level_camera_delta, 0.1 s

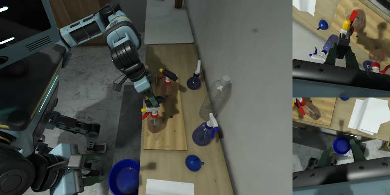R -158 453 85, 46 87 19, 39 0 -92, 44. L 6 487 337, 42 88 -24, -17 34 93, 22. Base. Camera 720, -4 81 58, 100 5 0

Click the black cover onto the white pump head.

R500500500 L500507499499501499478 B500500500
